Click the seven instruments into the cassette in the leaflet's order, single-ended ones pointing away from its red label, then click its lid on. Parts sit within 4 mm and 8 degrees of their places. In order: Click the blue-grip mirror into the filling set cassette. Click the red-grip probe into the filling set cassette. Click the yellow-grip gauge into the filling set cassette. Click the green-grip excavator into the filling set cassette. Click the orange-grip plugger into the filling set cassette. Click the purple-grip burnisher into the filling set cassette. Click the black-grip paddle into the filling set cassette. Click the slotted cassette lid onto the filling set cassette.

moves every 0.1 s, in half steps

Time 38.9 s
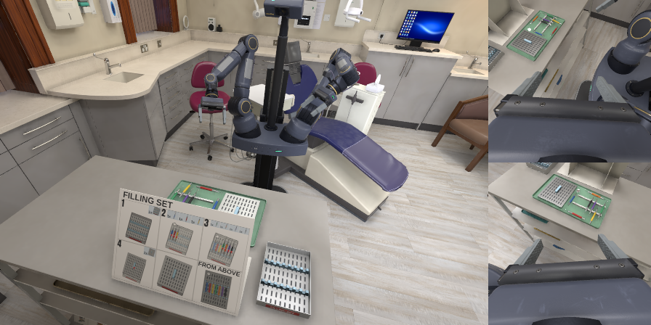C537 R468631510511564424405485474110e509555603 L581606504428567483484508598110e638565591

hold
B502500496
B506500485
B513499470
B520498455
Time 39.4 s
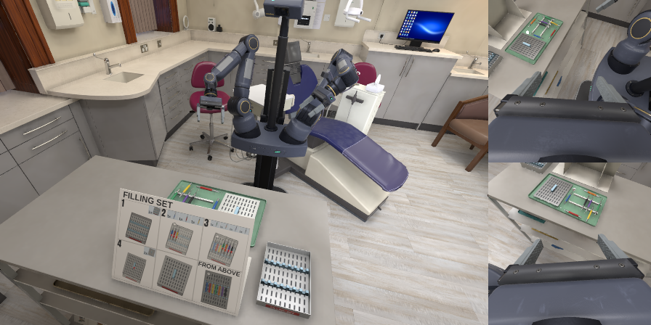C537 R465631512506563423403485479110e510555603 L577606500427567486489508599110e638565586

B526497442
B530497432
B532496427
B534496422
B533496424
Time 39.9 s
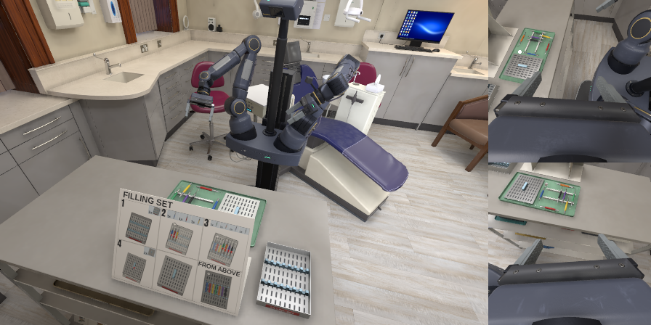C537 R446631520487564424401485504110e513555597 L552606481426567505514508599110e634565551

B532496426
B529497433
B525498444
B520498454
B513499470
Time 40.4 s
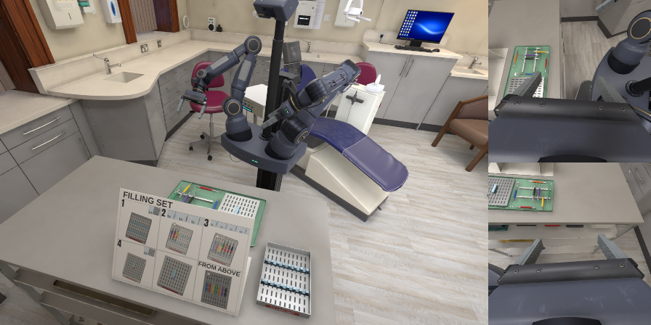C537 R433631530472564428404485524110e515555592 L529606470429567520534508594110e622565520

B506499485
hold
hold
hold
hold
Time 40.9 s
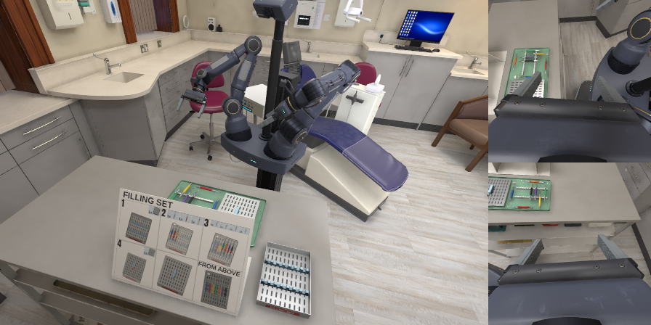C537 R433631531471564429404485525110e515555592 L527606470429567521535508593110e620565517

hold
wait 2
L497498497
L490490491499496504500
L480480481498492510500
L469466469496488516500e489490495
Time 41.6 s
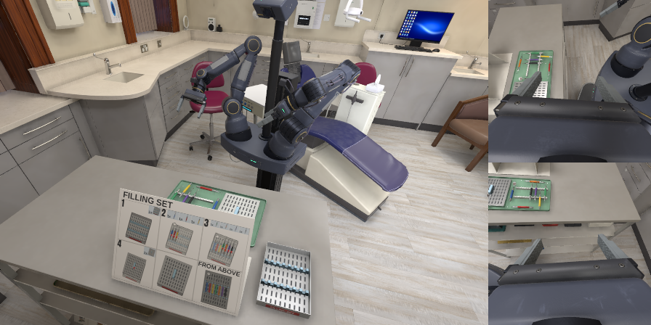C537 R433631531471564429405485525110e515555592 L525603467425564518531510594110e620564516

L458454454495484521500e480484491
L447440439494480525500e476482488
L443428426494474532500e473482483
L441414409493468535500e470480480
L445404393492462539500e467478477
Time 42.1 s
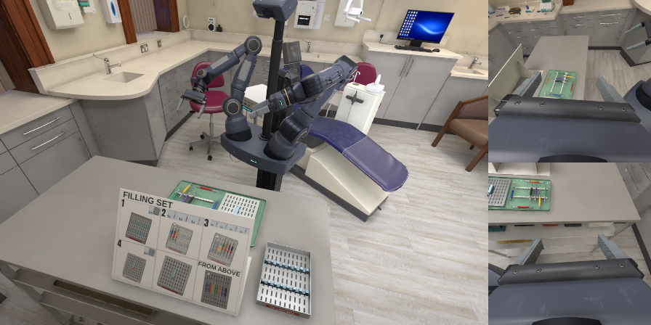C537 R433631531471564429405485525110e515555592 L511586449410544497507521598110e614559512

L451396378494458542500e464476470
L461390362495452544500e463476466
L476390350499446545500e460478461
L495396340501440544500e461482459
L518408333506436543500e460484455
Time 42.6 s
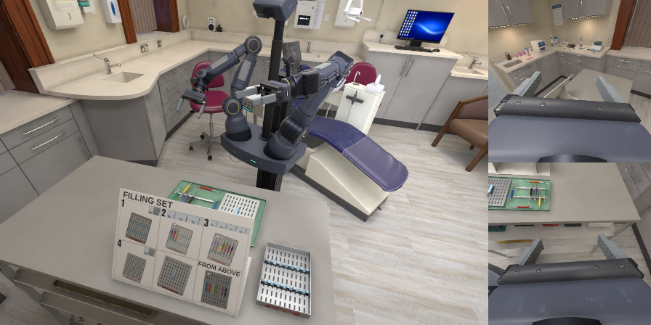C537 R433631531471564429405485525110e515555592 L504559412412510454456516588110e604554503

L540424328512432540500e459486450
L559446325517428539500e460490445
L574472331522428535500
L575498350525432525500
L567510368524436510500
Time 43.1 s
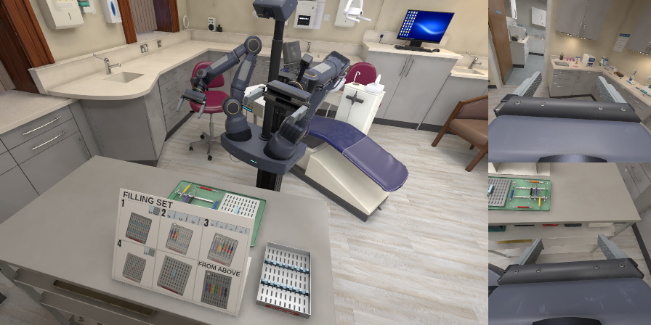C537 R433631531471564429405485525110e515555592 L520552371452502413413485548110e594552488

L549524387523444498500
L533544409528454487500e461516420
L527564428533460484500e464522421
L522584446542468482500e466524423
L511594464548476483500e464526429
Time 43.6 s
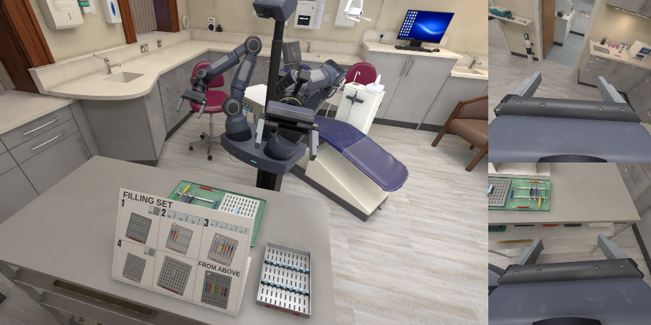C537 R433631531471564429405485525110e515555592 L527567350487533406401489510110e584556469

L507602481551484484500e465530433
L499604496553490485500e468532440
L493598511553498487500e471532445
L489590520550504488500
L487582526546506491500
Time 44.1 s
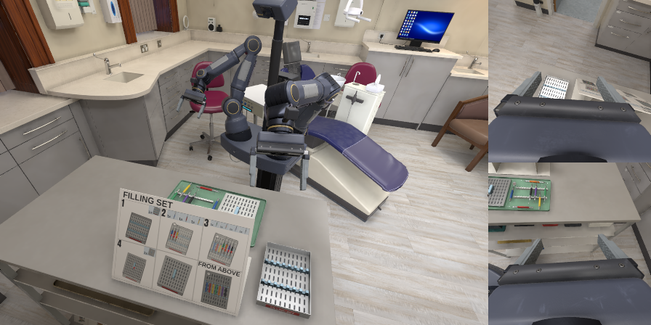C537 R433631531471564429404485525110e515555592 L526592351497572430400499503110e576563454

L486570530543508492500
L486558531538510495500
L489544528530510497500
L492534525523508498500
L493522519519506499500
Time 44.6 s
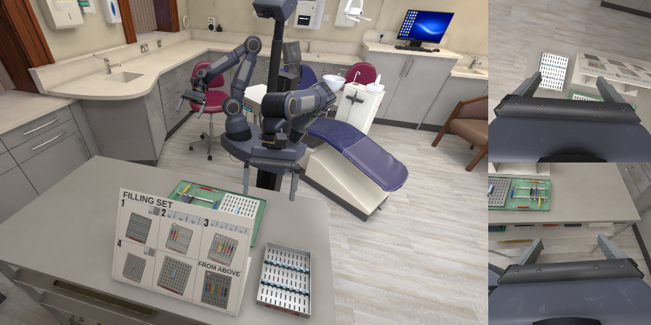C537 R433631531471564429404485525110e515555592 L523605357495588454401501511110e572569447

L497512512510504501500
L499504506504502501500
L501498504
hold
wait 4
L503496505
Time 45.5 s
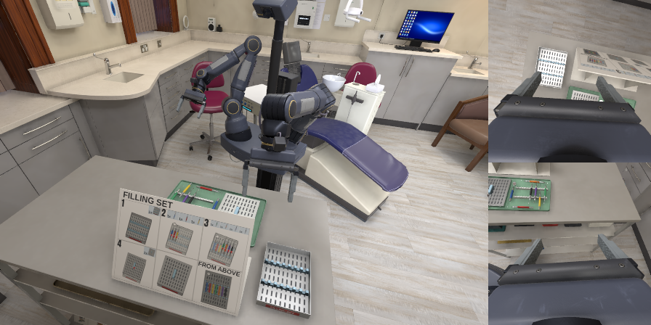C537 R432631531471564429404485525110e515555592 L523607358494590457401500512110e571570445

hold
L501496504
hold
hold
L496502509500512498500
L487506517500526498500
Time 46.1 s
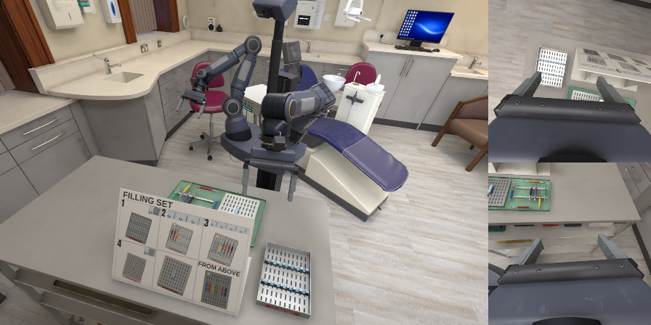C537 R432631531471564429404485525110e515555592 L522607359494590457401500515110e572570446

L480510528499540498500
L475514533499548496460
L472516538499554496460
L470518538499554496460
L471516540499556496500
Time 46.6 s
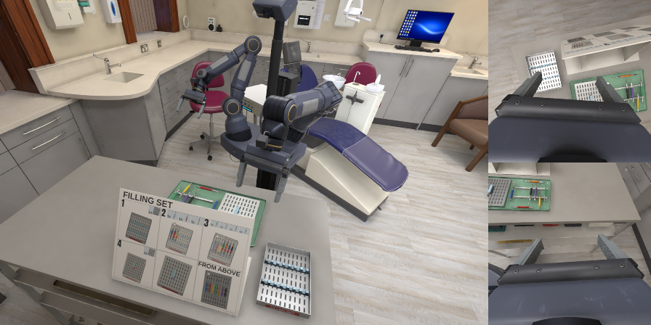C537 R433631531471564429404485525110e515555592 L516611366480590462416504554101e578568448

L471516540499556496460
L471518540499556498460
L471520540500556498460
L473520541501556496460
L473522541499556496460
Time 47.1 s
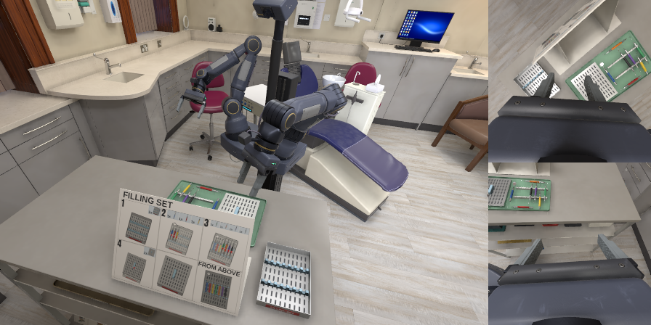C537 R433631531471564429404485525110e515555592 L508616376467591475452506587052e582570447

L473524541499556496465
L473524541499554496500
L473526541499556496500
L475526541499556496500
L475530541499556496500
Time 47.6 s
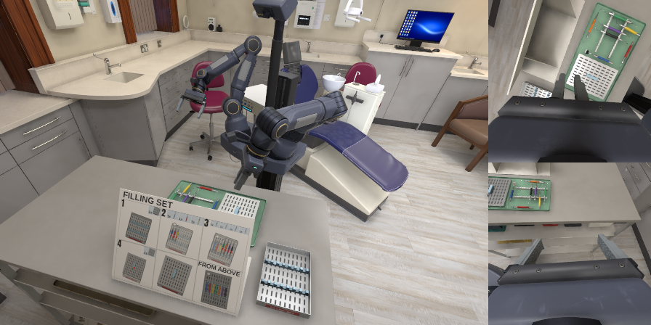C537 R433631531471564429404485525110e515555592 L501622386462592492499508600017e582575442

L477530542499556496500
L478530540499556496500
L478532540501556496500
L475536541501556496500
L478536540499554496500
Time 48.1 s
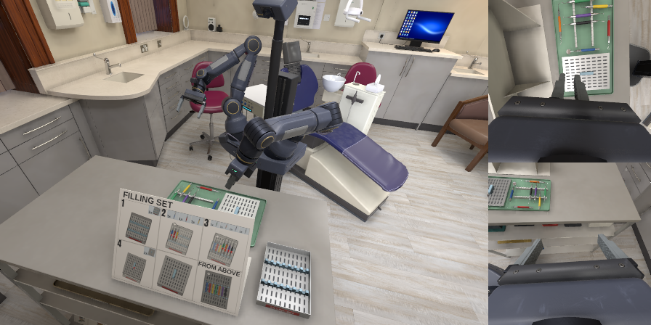C537 R433631531471564429404485525110e515555592 L495631395466593510547508588017e578582436

L478538540499556496500
L480538538499554496500
L480542538499556496500
L480544538499556496500
L480546538499556496500
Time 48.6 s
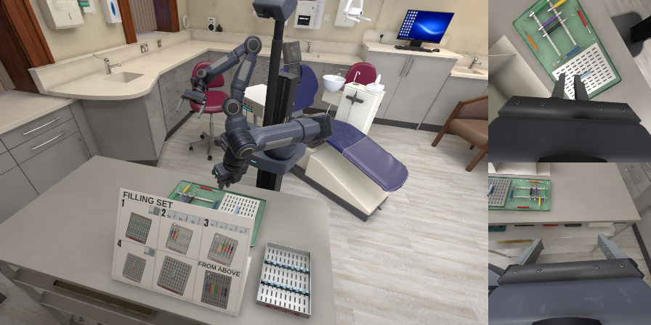C537 R433631531471564429404485525110e515555592 L489642405478595523583506555017e570590430

L480546536499554496500
L481546534499554496500
L481548534499556496500
L481550534499556496500
L481552534499554496500
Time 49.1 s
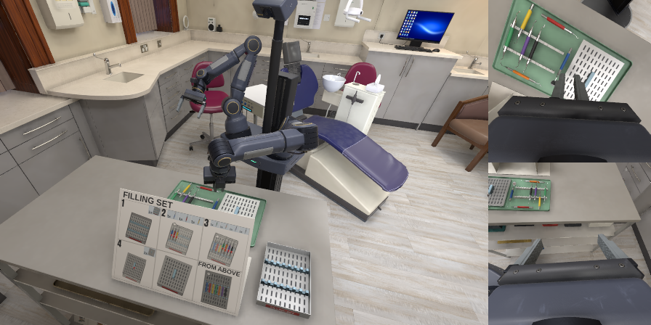C537 R432631531471564429404485525110e515555592 L484655413495595530600502508017e559598427

L481558532499548498500
L484564529499542498500
L488566524499532498500
L489566518499520498500
L493562513500510500500
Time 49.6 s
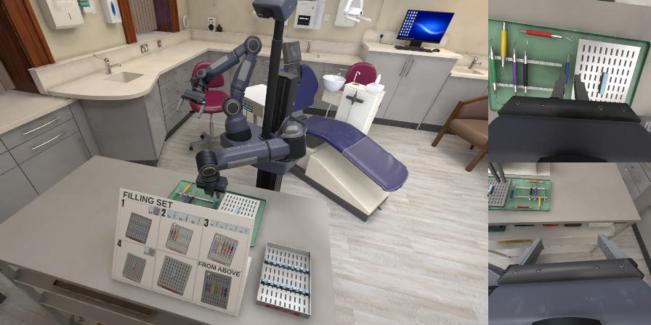C537 R432631531471564429404485525110e515555592 L480671420508596528597500475017e551607425

L496550509500504500500
L500528506
hold
L502498500
hold
hold
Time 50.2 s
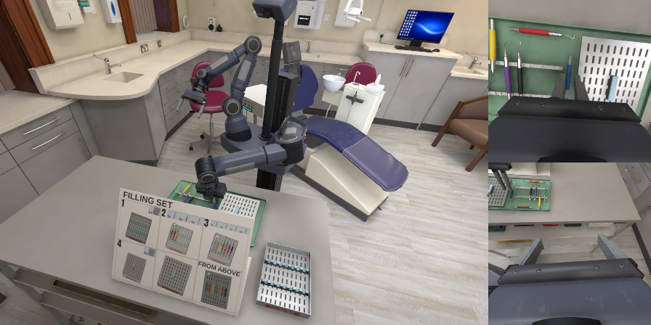C537 R432631531471564429404485525110e515555592 L479678421508596528596500474017e550610424

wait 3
L499514504
L497530505500502500500
L499538506
L500532502
L502518500
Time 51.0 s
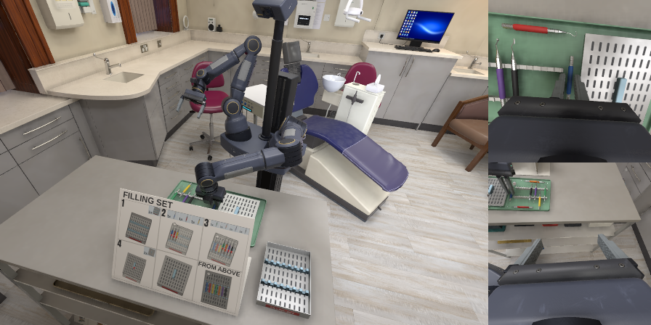C537 R432631531471564429404485525110e515555592 L479684422509595528596499473017e549614424

hold
L501500502
hold
L500498502500500502483
hold
hold
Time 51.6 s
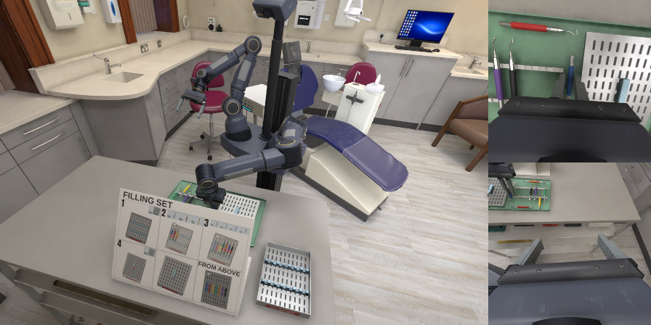C537 R432631531471564429404485525110e515555592 L479685421508596528596500473017e549614424

hold
hold
hold
hold
hold
L502474500
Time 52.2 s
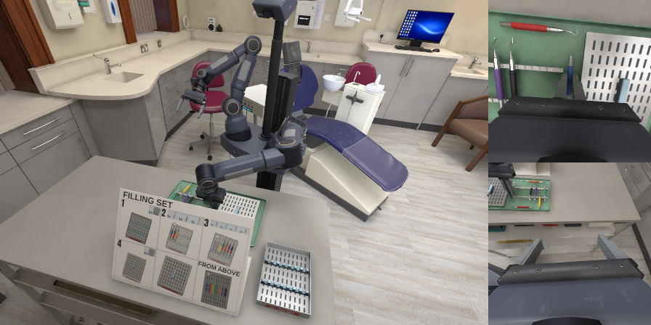C537 R432631531471564429404485525110e515555592 L479685422508596528596500473009e549614424

L504448499500498500500
L512432493500484500500
L524436486500466500500
L535458478500452500500
L537480474500446500500
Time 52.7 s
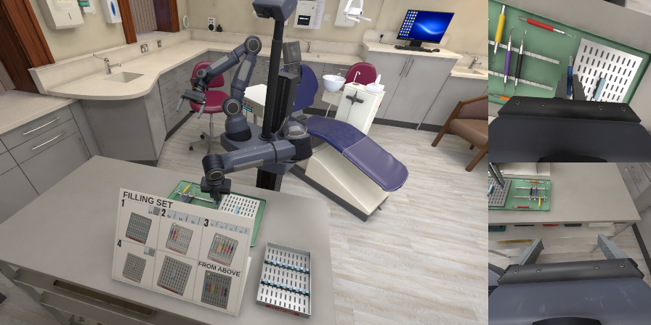C537 R432631531471564429404485525110e515555592 L484672418501596529600500498009e556606424

L540494473500444500500
L540498473500444500500
L540500473500444500500
L538498471502442500500e553474509
L538498471500444500500e551474511
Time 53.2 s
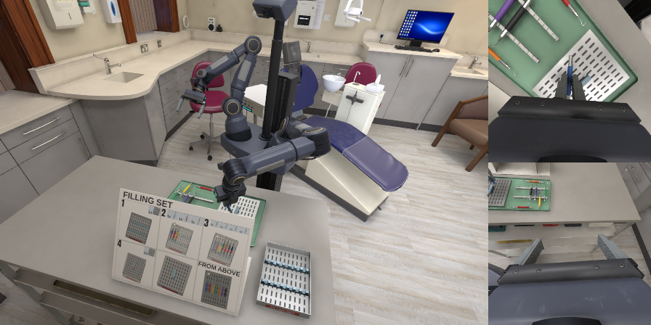C537 R433631531471564429404485525110e515555592 L494672410486595526589500546009e571601425

L540498471500444500500e548476512
L540498471500444500500
L541498469500442500500
L541498469500442500500
L540498471500444500500
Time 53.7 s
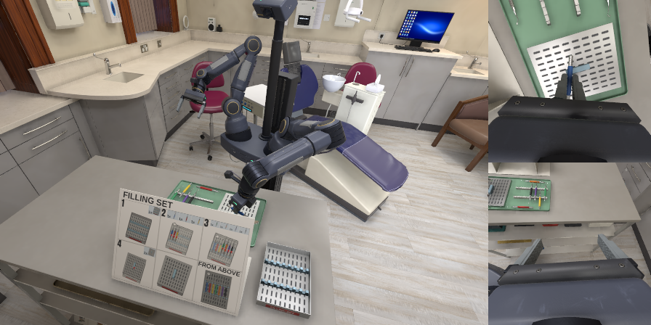C537 R433631531471564429404485525110e515555592 L504672402475596517555500584009e583595429

L541498469500444500500
L541498469500444500500
L541498469498444500500
L540498471498444500500
L543498470500444500500
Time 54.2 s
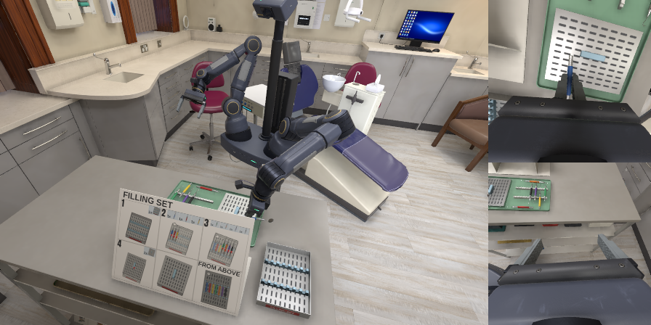C537 R433631531471564429404485525110e515555592 L514672394471596502508500600009e591588434

L543498468500442500500
L543498470500444500500
L543498470498444500500
L541498467500444500500
L540498463500442500500
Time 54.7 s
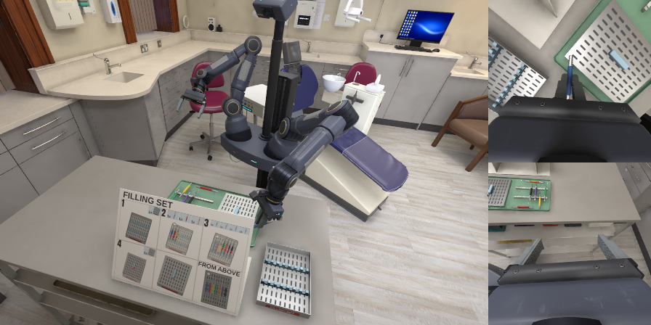C537 R433631531471564429404485525110e515555592 L525672385473596488459499591009e593582440

L538498458500444500500
L535498453499444498500
L528498447500444498500
L520498437500442500500
L511498424498444500500
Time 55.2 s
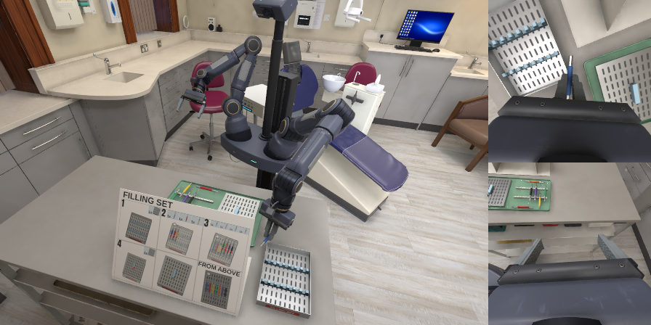C537 R433631531471564429405485525110e515555592 L532672371482596477420499560009e589580439

L503498408498444500500
L496502404498446500500
L491508405500450500500
L491518430498468500500
L494528457498484500500
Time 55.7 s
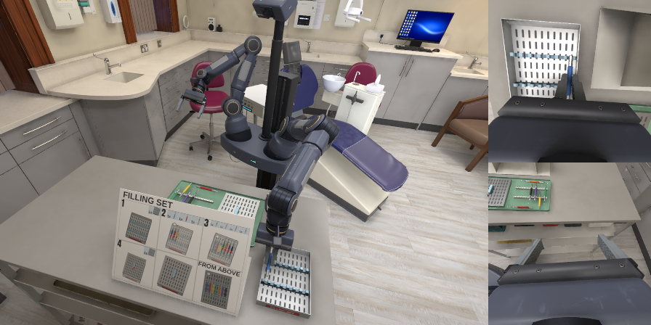C537 R432631531471564429404485525110e515555592 L531675349493596472403500525009e575592429

L499522481498494500500
hold
hold
hold
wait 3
L500510502
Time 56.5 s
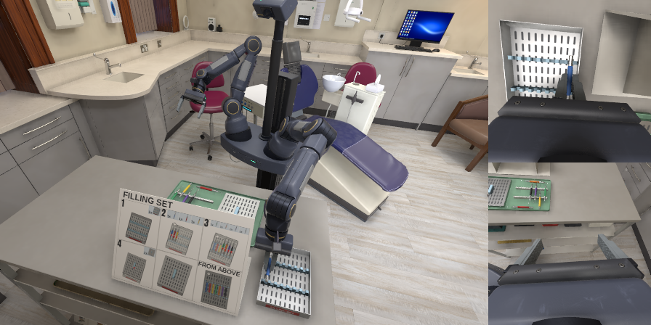C537 R433631531471564429404485525110e515555592 L531677348493596472403500523009e574595428

L500520502500500500510
L500528502500500500504
L500524502
L501516502
hold
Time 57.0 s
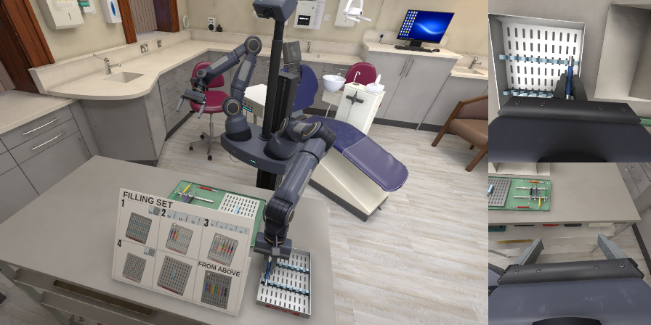C537 R433631531471564429404485525110e515555592 L531683348493596472403500523013e573598426

hold
hold
hold
hold
L500488502
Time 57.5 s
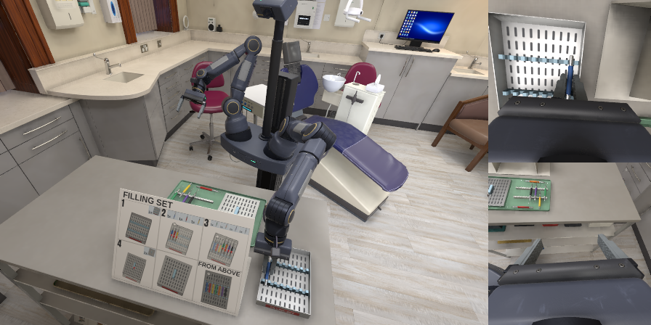C537 R433631531471564429404485525110e515555592 L531683348493596472403500523013e573598426

L500482502500500500487
L500484502
hold
hold
hold
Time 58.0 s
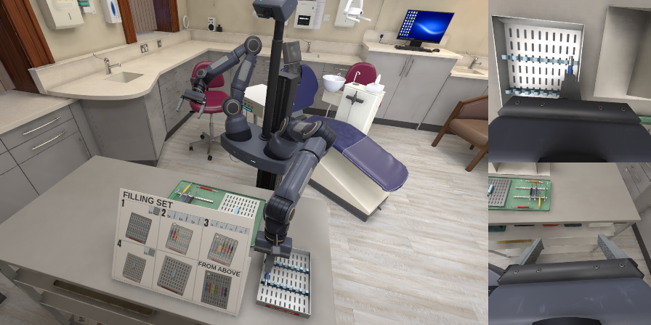C537 R433631531471564429404485525110e515555592 L531681348493596472403500523000e573597427

L500504502
L500512502
L500518502
L500520502
L501522504
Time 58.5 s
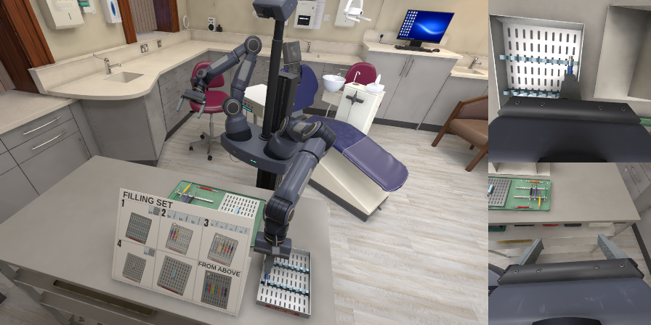C537 R433631531471564429404485525110e515555592 L531682348493595471403500523000e573598426

L501522504
hold
hold
L501498504
L502472509502502500500e500480508
L505446530502510500500
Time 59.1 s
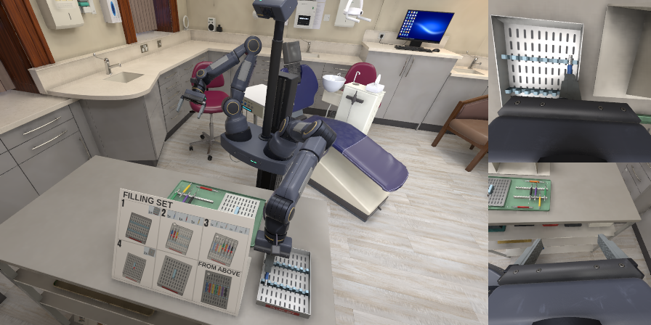C537 R433631531471564429404485525110e515555592 L531679348493596472403500524000e573596427

L512434559500520502514
L519454589499530504500
L521482604499536504500
L516496614499540504500
L509498610499540504500
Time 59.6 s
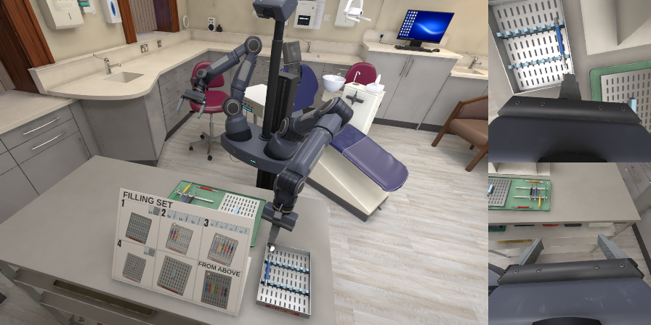C537 R433631531471564429404485525110e515555592 L535671372482595474414498551000e587579440

L498498607499540504500
L485498601500540502500
L468500595500540502500
L453500589499540504500
L438498583499540504500
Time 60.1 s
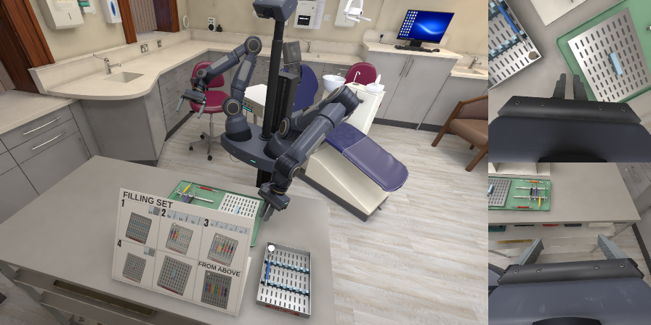C537 R433631531471564429404485525110e515555592 L528671396472594481437497577014e594572449

L426498578499540504500
L415498575497540503500
L412500570499540504500
L412498570499540504500
L409498572499540504500
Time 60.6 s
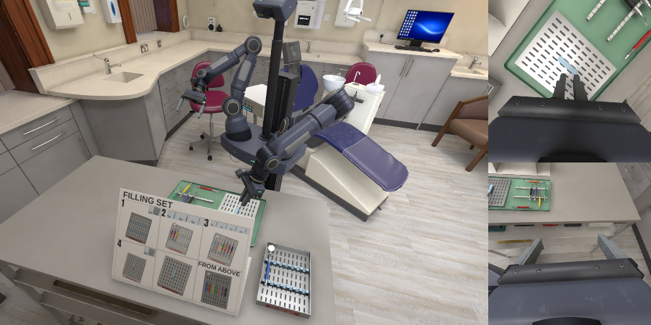C537 R433631531471564429405485525110e515555592 L506671415464593491468497595014e589573445

L411498574499538504500
L411498572499538504500
L413498573497540503500e444516476
L411498572497540503500
L411498574499540504500
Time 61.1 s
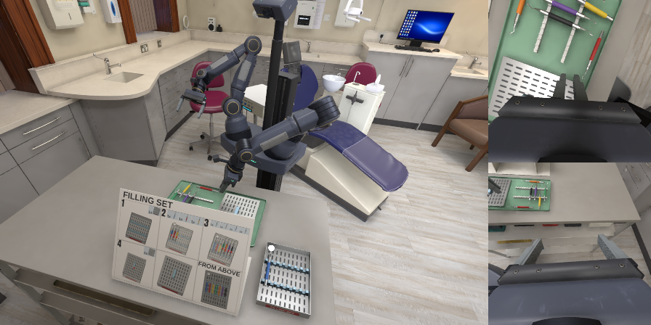C537 R432631531471564429405485525110e515555592 L483671433460592502503499600014e576578439

L414500571499538504500
L421506567499536504500
L431512561500532502500
L449524545500520502500
L468532527500510502500
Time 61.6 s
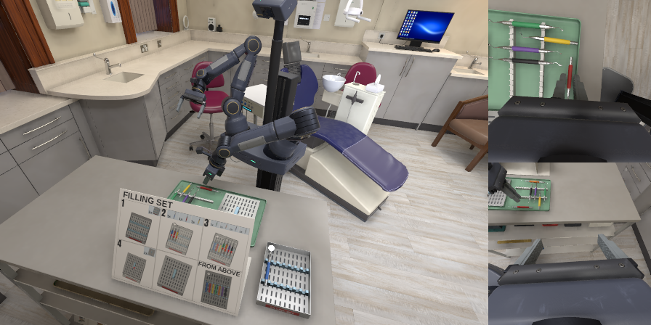C537 R432631531471564429404485525110e515555592 L465675447461591512528499596014e559586433

L489526512
hold
hold
L502498500
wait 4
L502500500
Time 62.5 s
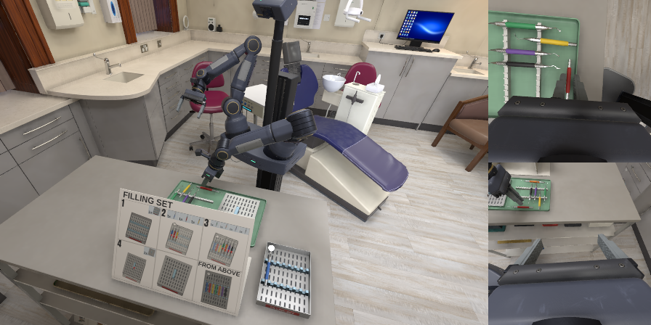C537 R432631531471564429404485525110e515555592 L464677448460591512529499596014e557588432

hold
hold
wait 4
L507508498
L512520493498498500500
L512526495
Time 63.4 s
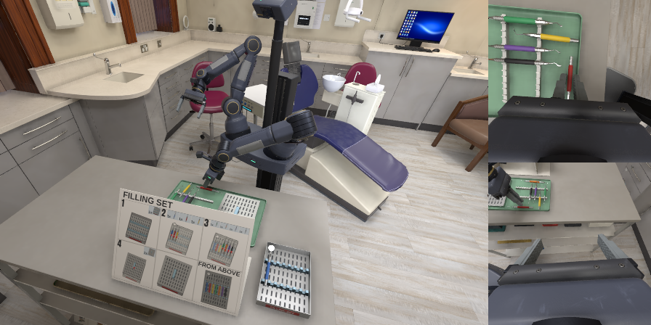C537 R432631531471564429404485525110e515555592 L466680447460591512528500596014e557589432

L507524498
L502516500
L500508500
L495504503
L495506503
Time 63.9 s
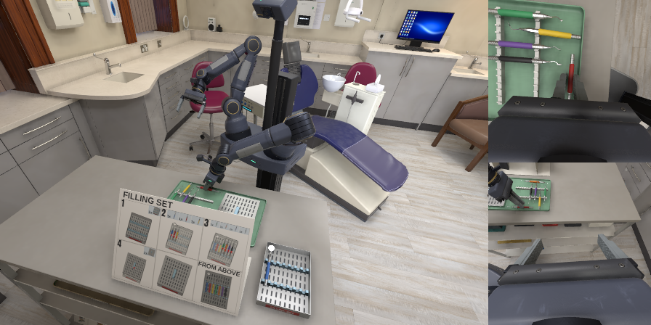C537 R432631531471564429404485525110e515555592 L465684447460591511528500596014e556590431

L493508504
L495506503
L497502503
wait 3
L501500502500500500486
hold
hold
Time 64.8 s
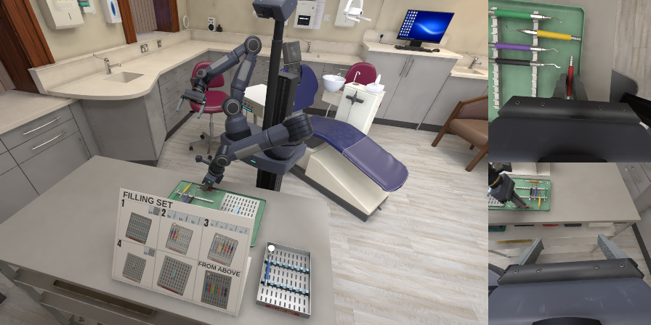C537 R432631531471564429404485525110e515555592 L464685447461591511528500596014e554591431

L502498500
hold
hold
hold
hold
L501472502
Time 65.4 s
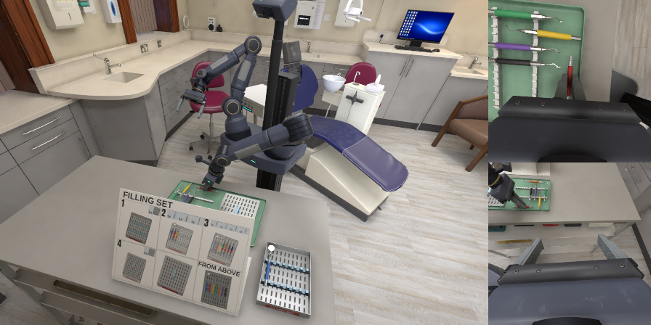C537 R432631531471564429404485525110e515555592 L464685447461591512528500596009e554591431

L504448499500498500500
L520432485500490500500
L540434465500482500500
L561454445500472500500
L577482433500464500500
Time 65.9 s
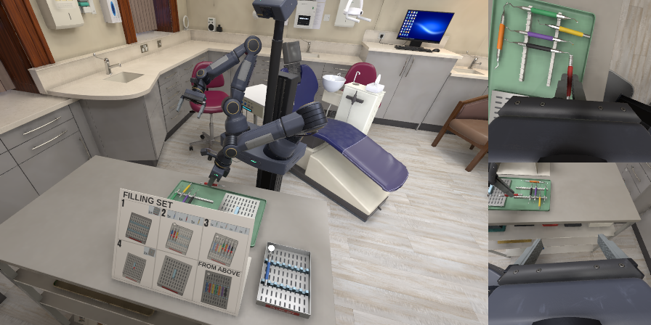C537 R432631531471564429404485525110e515555592 L473671439459591505513500599009e565582435

L585498427500460500500
L588498423500460500500
L585498427500462500500
L585500425500460500500
L585500427500460500500e540476529
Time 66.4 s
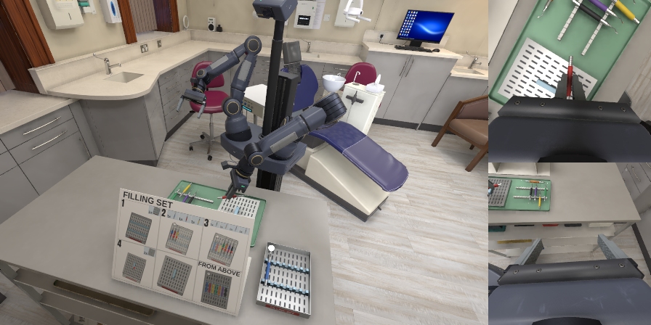C537 R432631531471564429404485525110e515555592 L495671419459591491478500597009e581576441

L587500427500460500500
L585498427500460500500
L587498425498460500500
L585498427498462500500
L587500425500460500500
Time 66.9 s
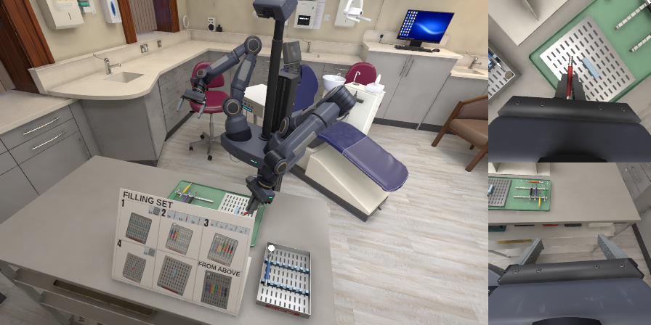C537 R433631531471564429404485525110e515555592 L517671400465591478446500584009e590572447

L579498423500460500500
L574498422500460498500
L562498417499460498500
L551498412498460500500
L534498407498460500500
